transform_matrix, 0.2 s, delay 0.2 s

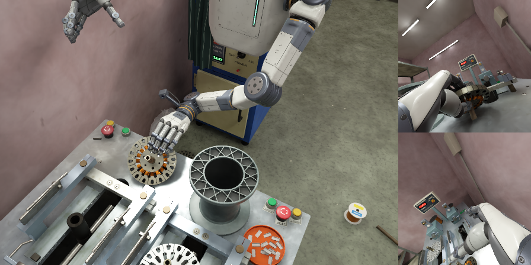R 437 -227 386, 61 69 -39, 74 -67 -5, 96, tips 15 -12 123, 21 106 124, 4 106 125, -13 107 122, -28 104 102. L 470 -70 62, 88 -7 -47, -47 -18 -86, 20, tips 14 -28 124, 20 -63 124, 4 -63 124, -13 -63 122, -27 -63 109. Camera 945 332 843, -58 -31 -76, -49 87 2
right matrix: 0.295 0.738 0.607 0.437 0.259 -0.673 0.693 -0.227 0.920 -0.047 -0.390 0.386; gripper: 0.096; thumb: 0.015 -0.012 0.123; index: 0.021 0.106 0.124; middle: 0.004 0.106 0.125; ring: -0.013 0.107 0.122; little: -0.028 0.104 0.102
left matrix: 0.025 -0.474 0.880 0.470 -0.982 -0.178 -0.068 -0.070 0.189 -0.863 -0.469 0.062; gripper: 0.020; thumb: 0.014 -0.028 0.124; index: 0.020 -0.063 0.124; middle: 0.004 -0.063 0.124; ring: -0.013 -0.063 0.122; little: -0.027 -0.063 0.109

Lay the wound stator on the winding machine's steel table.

left matrix: 0.029 -0.475 0.879 0.470 -0.982 -0.177 -0.064 -0.070 0.186 -0.862 -0.472 0.061; gripper: 0.037; thumb: 0.014 -0.018 0.124; index: 0.020 -0.075 0.124; middle: 0.004 -0.073 0.124; ring: -0.013 -0.074 0.121; little: -0.027 -0.073 0.109
